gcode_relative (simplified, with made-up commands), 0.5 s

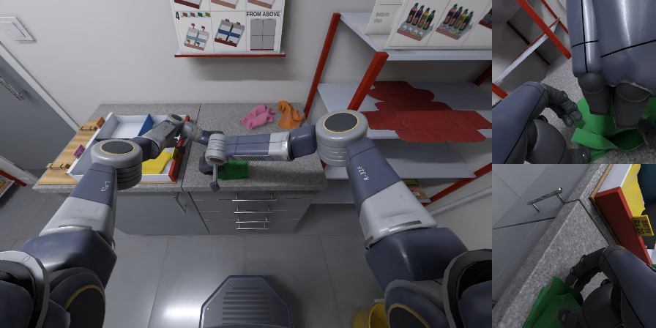R 535 111 41, 37 -35 -86, 16 94 -31, 29, tips 15 25 124, 24 69 125, 7 69 125, -10 41 66, -21 39 60. L 627 93 36, 1 -34 -94, -3 94 -34, 34, tips 15 -22 125, 23 -71 125, 7 -71 125, -10 -41 64, -21 -39 58. Base. Head 0 52. Camera 111 1 634, 61 0 -79, 0 -100 0

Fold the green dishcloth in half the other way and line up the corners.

T1 G91 G1 X0.5 Y12.1 Z18.6 A0.0 B0.0 C0.0 S35.8
T2 G91 G1 X-0.3 Y12.7 Z18.8 A0.0 B0.0 C0.0 S36.5
T2 M100 (ring) 0.0 1.1 0.9
T2 M100 (little) -0.4 0.0 1.6
